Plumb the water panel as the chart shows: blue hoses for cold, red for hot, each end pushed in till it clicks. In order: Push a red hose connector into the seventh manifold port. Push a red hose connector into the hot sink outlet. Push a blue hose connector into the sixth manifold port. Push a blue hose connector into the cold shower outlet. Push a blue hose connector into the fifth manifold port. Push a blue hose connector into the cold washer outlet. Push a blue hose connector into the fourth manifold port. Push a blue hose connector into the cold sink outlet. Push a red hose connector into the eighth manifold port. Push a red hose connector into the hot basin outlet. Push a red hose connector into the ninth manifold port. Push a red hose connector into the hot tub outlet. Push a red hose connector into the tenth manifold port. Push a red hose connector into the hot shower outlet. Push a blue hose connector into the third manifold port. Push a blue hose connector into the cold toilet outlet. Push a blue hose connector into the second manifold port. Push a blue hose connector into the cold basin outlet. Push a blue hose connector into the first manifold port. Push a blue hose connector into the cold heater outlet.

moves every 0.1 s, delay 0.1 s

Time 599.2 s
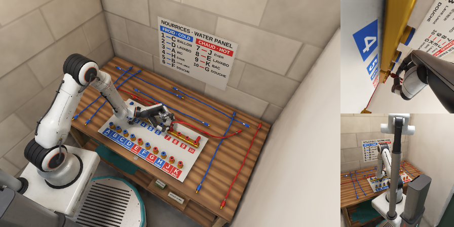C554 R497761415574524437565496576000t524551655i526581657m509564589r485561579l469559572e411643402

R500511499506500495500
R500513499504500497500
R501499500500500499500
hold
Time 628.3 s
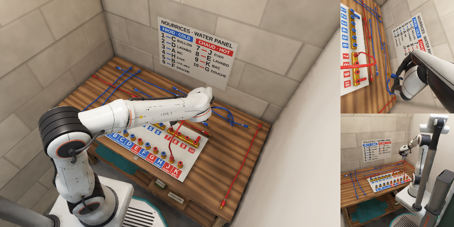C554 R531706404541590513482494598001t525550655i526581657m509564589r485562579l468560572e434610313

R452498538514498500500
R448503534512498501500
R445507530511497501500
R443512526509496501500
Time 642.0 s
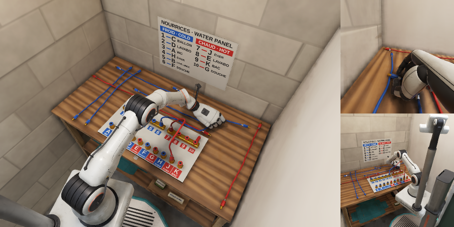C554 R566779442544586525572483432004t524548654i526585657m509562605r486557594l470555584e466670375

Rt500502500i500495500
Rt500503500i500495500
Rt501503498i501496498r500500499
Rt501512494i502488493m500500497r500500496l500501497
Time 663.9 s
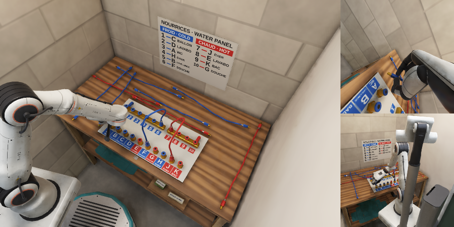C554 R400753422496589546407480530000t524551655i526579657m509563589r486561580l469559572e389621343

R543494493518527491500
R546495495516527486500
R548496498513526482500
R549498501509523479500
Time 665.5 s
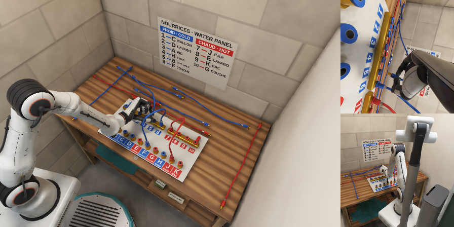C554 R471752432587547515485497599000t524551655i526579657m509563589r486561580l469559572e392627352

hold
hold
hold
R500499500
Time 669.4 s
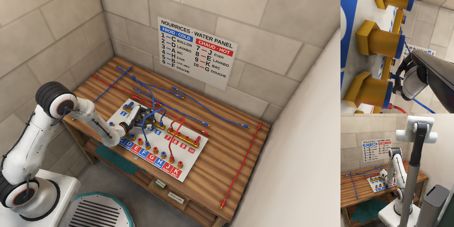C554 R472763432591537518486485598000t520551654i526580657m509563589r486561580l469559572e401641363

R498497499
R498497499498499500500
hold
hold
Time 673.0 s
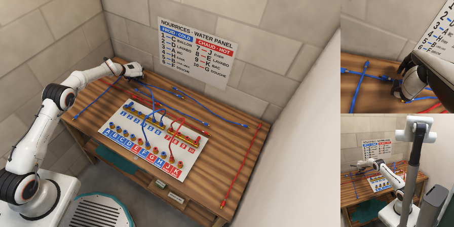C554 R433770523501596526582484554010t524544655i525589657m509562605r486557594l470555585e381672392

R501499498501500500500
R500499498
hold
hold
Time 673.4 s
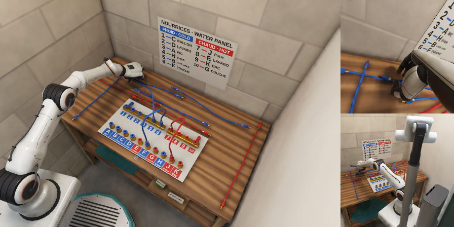C554 R433770523501596527582484554010t524544655i525589657m509562605r486557594l470555585e382672392

R499501501
R497504504
R494509508
R493511510501499500500
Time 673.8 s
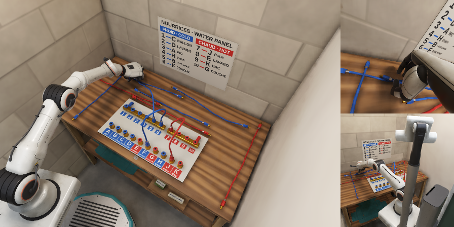C554 R432771524501596527582484554010t524544655i525589657m509562605r486557594l470555585e381674393

R494512510
R495510508
R496508504
R498504502
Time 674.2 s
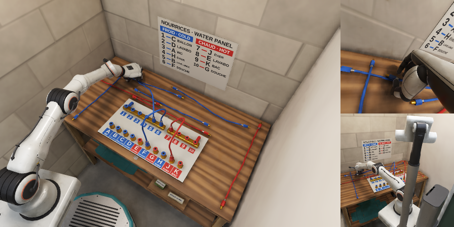C554 R430776528501596527582484555010t524544655i525589657m509562605r486557594l470555585e380682395

hold
R500500499
hold
R500499499
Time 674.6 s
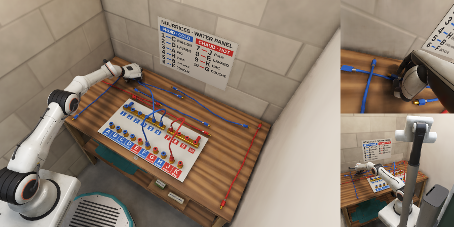C554 R429778529501596528582483555010t524544655i525589657m509562605r486557594l470555585e380684396

Rt500503500i500497500
R499499499499501500500t501505500i501495500
R499499499499502499500i501495500
R499499499499502499500t500503500i500495500
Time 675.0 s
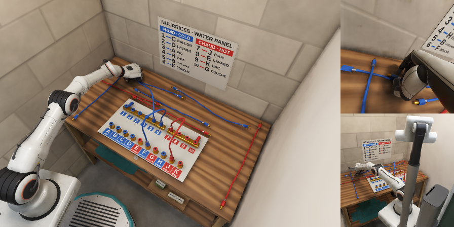C554 R429778529501596527582484554004t524548655i525585657m509562605r486557594l470555585e380685396

Rt500502500i500495500
Rt500503500i501495500
R500499498t500503500i501495500
Rt500503498i501495497m499500499r500500499l500500499
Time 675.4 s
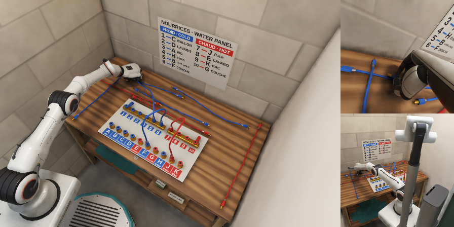C554 R429778529502596526583483553000t525550655i526581658m509562606r486557594l470555585e379686396

Rt501512493i502487492m500500496r500500496l500501497
Rt503521488i504480487m500499495l501500496
Rt503524487i504479486m500500495r500500496l501501496
Rt504525486i505478486m500500495r500500496l501501496
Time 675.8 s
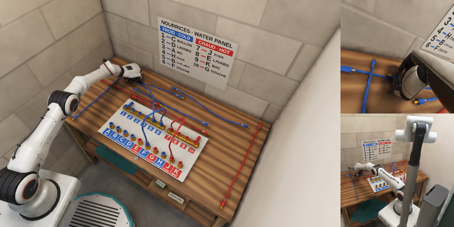C554 R429778529502596526583483553000t524549655i526580657m509561601r486557590l470556581e379686396

R500498499t503521489i504481489m500500496r500500496
R500495499m500500496r500501496l500501497
R501489498500499498500t503520489i504482490m500500496r500501496l500501497
R504483495498497495500t502516492i503486493m500500496r499501496l500501497
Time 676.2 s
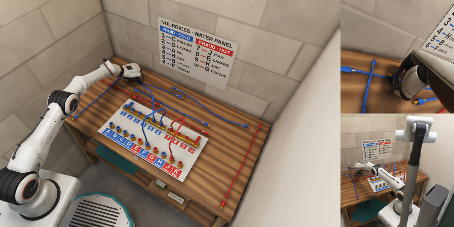C554 R429777529503596526583483553000t524549656i526580657m509562595r486557585l470557577e379686396

R508478491496493491500t501513494i502490495m500500496r499501496l500501497
R513477486493489486500m500501496r500501496l500501497
R517477481491485481500t502514493i502488494r500502498
R519479476489482478500t503516491i503486492m500502498r500502499l500501499
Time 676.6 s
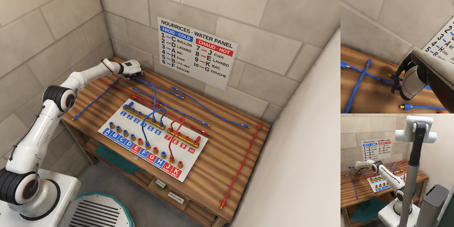C554 R434768525517596520571474565001t524549656i526580657m509562590r486559580l469559573e379676394

R519482474487480477500t503519490i503484491r499502499
R519485473486479477500t503521489i504482489r499502499
R519486472486479478500t503523487i504480487
R517488471485480478500t503525486i505478486
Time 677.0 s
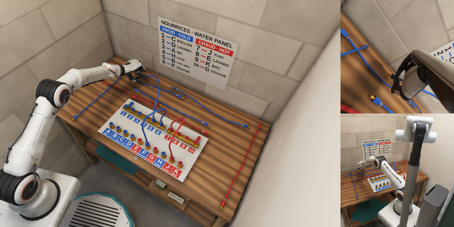C554 R445760513546588513536469588001t525549656i526580657m509564589r485561579l469560572e381662389

R515489471486481479500
R513491470487482479500
R511492467489484480500
R509493464490484481500
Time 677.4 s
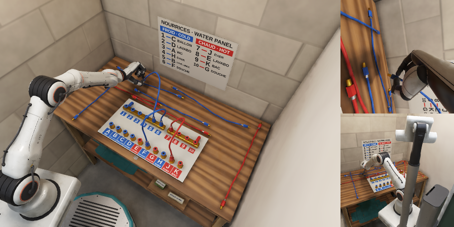C554 R452755501569571514500481598001t524549656i526580657m509564589r485561579l469560572e383651382

R505494460490484482500
R502495455491484484500
R497495451492483486500
R494495447493482488500
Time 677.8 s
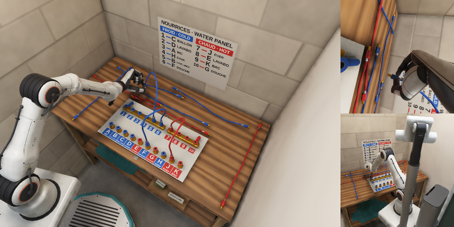C554 R455751484581552525472498596001t524549656i526580657m509564589r485561579l469560572e385640373

R491497444493482490500
R488497442494482493500
R485497439495481495500
R482497437497480497500
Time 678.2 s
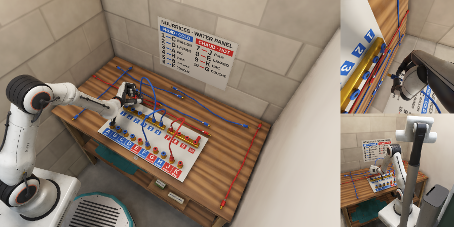C554 R449749460578543545446511583001t524549656i526580657m509564589r485561579l469560572e387629358

R479498440497480499500
R478498444498480501500
R475499447499479502500
R471499452502479504500
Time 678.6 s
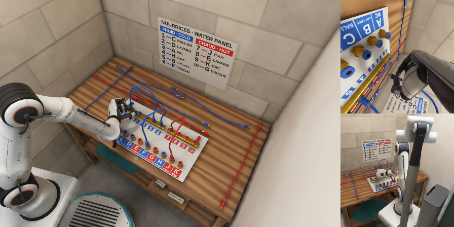C554 R439748435561543567423515562001t524549656i526580657m509564589r485561579l469560572e389621342

R468501459504479505500
R467504470506482506500
R473507484507487506500
R479508494507491505500
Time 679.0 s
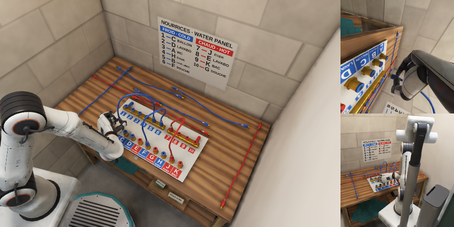C554 R423749419536541584407505537001t524549656i526580657m509564589r485561579l469560572e396621334

R488508501505494504500
R496507504
R500505504t503524486i504480488
Rt503520489i503484491m500501499r500501498l500500499
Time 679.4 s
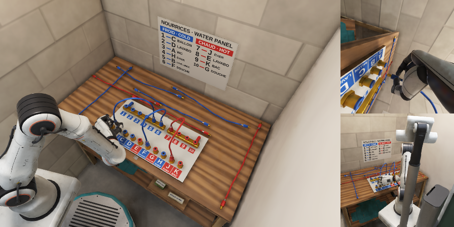C554 R418753419528538588405499530001t524549656i526580657m509564589r485561579l469560572e403626337

Rt502515492i502488494m500501498l500501498
Rt502513493i502490495l500500499
Rm500499500
Rm500499501r500500501l501499501
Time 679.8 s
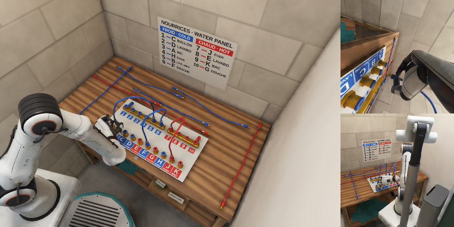C554 R418753420528538588405499530002t524550655i526580658m509565587r486562578l468560571e404627338

hold
hold
R500502499502500500500
R500505499503500500500
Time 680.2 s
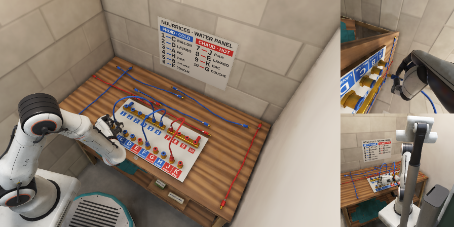C554 R418753420528537589405499530001t524550655i526580658m509564588r486562579l468560572e404627338

R500509498503500499500t502514493i501488494m500500501
R500512498504500499500
R500512499
R501509500501500500500
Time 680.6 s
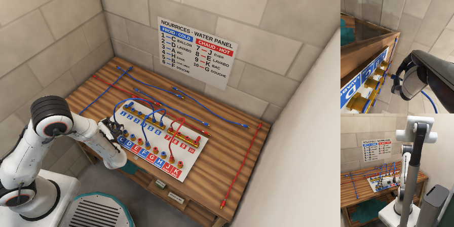C554 R418757419528533590405498530001t524550655i526580658m509564589r486562579l468560572e409631339

R500506499t503515492i503487492
R499504499
R499504499t503517491i503485491l501500501
Rt503519490i503483490
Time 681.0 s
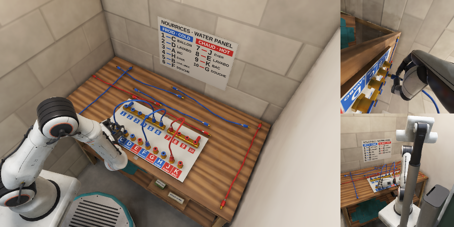C554 R419759419528532591405498530001t524550655i526581658m509564589r486562579l468560572e412634341

Rt504521489i504480488
Rt505523488i505478487
Rt505525487i505477486
hold
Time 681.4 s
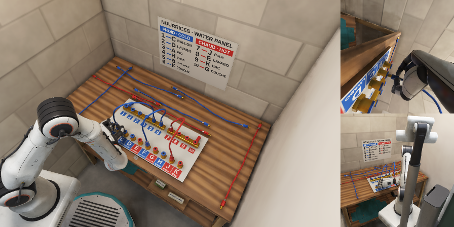C554 R419759419528532591405498530001t523550655i526581658m509564589r486562579l469560572e412634341

hold
Ri505477485
hold
R500501501
R500500501
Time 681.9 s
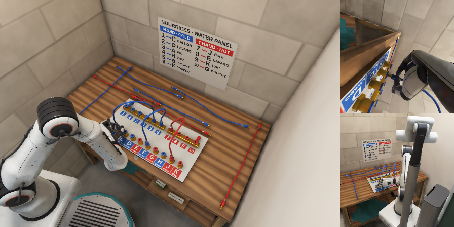C554 R419759419528532591405498530001t523550655i526581658m509564589r486562579l469560572e412634341

R500496501
R499492500
R499489499
R499488499
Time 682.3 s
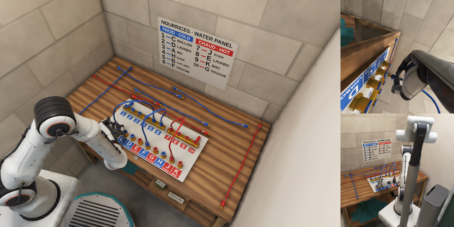C554 R419757419528533590405498530001t524550655i526581658m509564589r486562579l469560572e410633340

R500489500
R500492500
R500495500
hold
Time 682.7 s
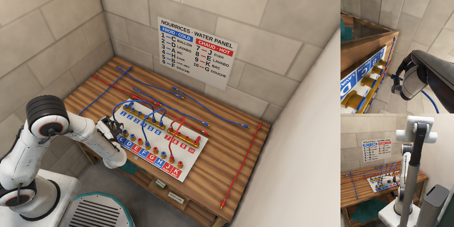C554 R419753419528533590405498530001t524550655i526581658m509564589r486562579l469560572e407630338

hold
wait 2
R500502499498500501500
R500505498496500501500
R500508498494500502500
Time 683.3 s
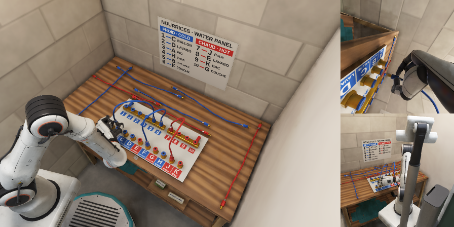C554 R419753419528534590405497530001t524550655i526581658m509564589r486562579l469560572e407629338

R500510498494500502500
R500510499496500501500
R499510499497500501500
R499507499
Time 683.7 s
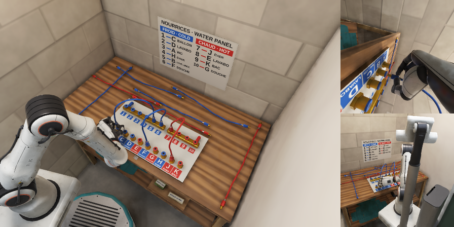C554 R419758419527541587405498530001t524550655i526581658m509564589r486562579l469560572e407630339

R500504499
hold
hold
hold
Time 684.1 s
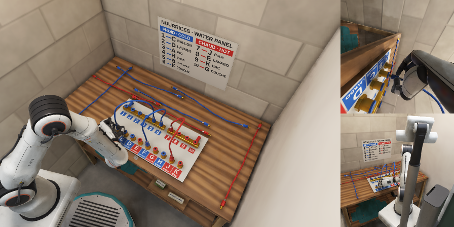C554 R419760418526542587405497530001t524551655i526581658m509564589r486562579l469560572e408631340

R499501500
R499503499500500501500
R500506499501500503500
R500509499502500506500
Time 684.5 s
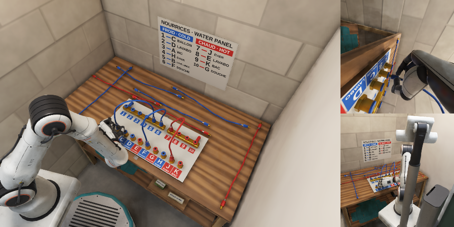C554 R419760418526542587405497530001t524551655i526581658m509564589r486562579l469560572e409631340

R501511500503500508500
R501512499502500507500t505523487i505476485
R501514500501501505500
R500511500500501502500
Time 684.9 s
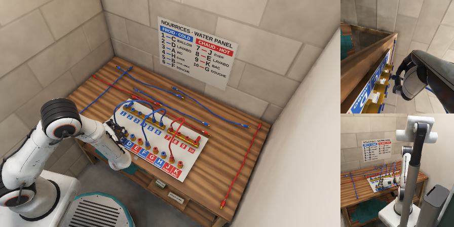C554 R419763418521541589405487529000t520552654i525581658m509564589r486562579l469560572e414637341

R500507500499500499500
R500499499498500495500
R499495499497501492500
R499494499498500494500
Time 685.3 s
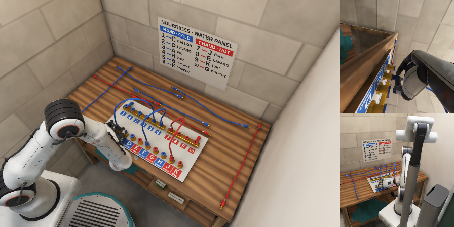C554 R419765419522542588405488530000t520552654i526581659m509564589r486562579l469560572e415637342

hold
R499497498500500499500
R499497498
Rt504523487i505476484
